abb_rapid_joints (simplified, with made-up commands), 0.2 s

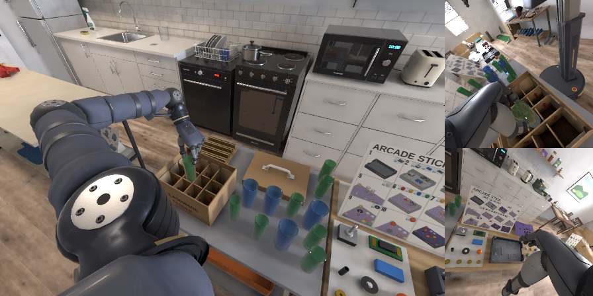R joints 109 57 -68 122 -95 101 -118, 451 -217 1270, 0 0 -100, 100 0 0, 96, tips 15 -12 123, 21 106 124, 4 106 125, -13 107 122, -28 104 102. L joints 97 104 -110 90 125 -87 -92, 280 529 983, -16 -3 -99, -23 97 0, 23, tips 15 -20 124, 15 -71 125, 7 -45 63, -10 -42 56, -22 -42 51. Torso joints 756. Base. Head 54 42. Camera 99 68 1474, 43 60 -67, 81 -58 0
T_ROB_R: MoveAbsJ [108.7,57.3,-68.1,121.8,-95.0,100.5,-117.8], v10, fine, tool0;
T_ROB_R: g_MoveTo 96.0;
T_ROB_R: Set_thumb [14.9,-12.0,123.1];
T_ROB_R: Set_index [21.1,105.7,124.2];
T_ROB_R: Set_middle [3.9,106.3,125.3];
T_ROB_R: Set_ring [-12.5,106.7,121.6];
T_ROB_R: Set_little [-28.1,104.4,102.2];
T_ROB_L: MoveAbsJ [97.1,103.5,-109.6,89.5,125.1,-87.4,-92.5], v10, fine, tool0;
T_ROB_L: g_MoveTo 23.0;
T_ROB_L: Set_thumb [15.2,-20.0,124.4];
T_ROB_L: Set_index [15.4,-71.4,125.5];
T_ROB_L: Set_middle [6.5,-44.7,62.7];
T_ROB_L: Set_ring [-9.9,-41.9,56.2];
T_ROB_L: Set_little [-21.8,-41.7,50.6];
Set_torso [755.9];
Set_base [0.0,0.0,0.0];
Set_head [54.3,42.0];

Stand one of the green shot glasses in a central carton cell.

T_ROB_L: MoveAbsJ [95.0,101.8,-114.1,87.8,126.7,-82.1,-96.5], v200, fine, tool0;
T_ROB_L: g_MoveTo 7.6;
T_ROB_L: Set_thumb [15.9,-33.9,121.6];
T_ROB_L: Set_index [17.1,-56.3,122.2];
T_ROB_L: Set_middle [6.6,-44.7,62.6];
T_ROB_L: Set_ring [-10.3,-41.4,56.9];
T_ROB_L: Set_little [-21.4,-41.7,50.4];
Set_head [54.2,42.0];
